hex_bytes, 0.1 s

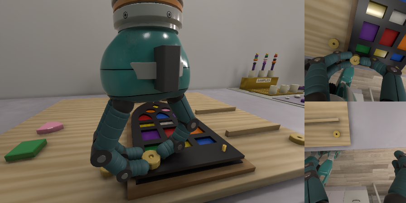R 353 48 148, -1 100 0, 98 1 22, 126, tips 0 -94 133, 12 93 134, -12 93 134. L -2 121 120, 1 100 0, 92 -1 40, 15, tips 0 18 129, 12 -14 131, -12 -15 131. Base. Camera 980, 0 31 95, 100 0 0

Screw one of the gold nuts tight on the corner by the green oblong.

8008008008008008000008008008008008008008008008008008008008017F9A6EFE9800800800800800800800800800800800800
